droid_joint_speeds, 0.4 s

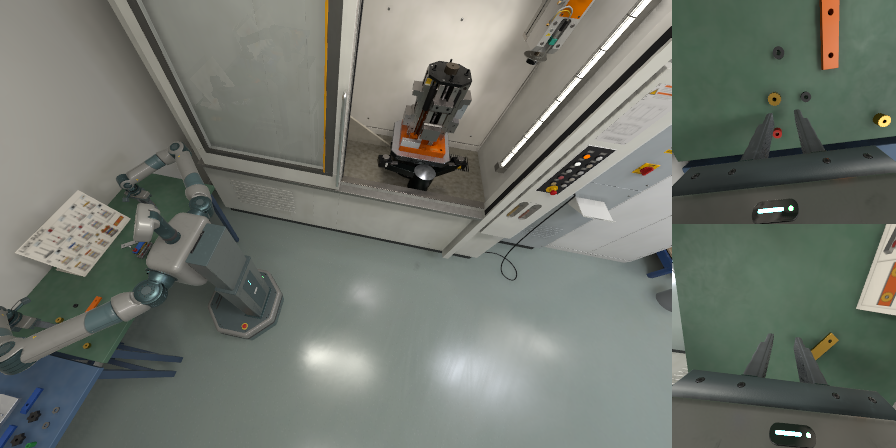R joints 103 53 -108 107 -85 80 -37, 581 -316 77, 0 0 -100, 100 0 0, 39. L joints 104 49 -120 77 -76 74 -68, 680 448 53, -1 -1 -100, -100 0 1, 39. Torso joints 686. Base. Camera -731 395 1460, 5 -52 -85, -98 -18 5

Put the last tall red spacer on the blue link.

[0.00, 0.00, 0.00, 0.00, 0.00, 0.00, 0.00, 0.70, -0.08, -0.04, 0.01, -0.35, 0.08, 0.02, -0.30, 0.70, 0.000, 0.000, 0.000, 0.000]
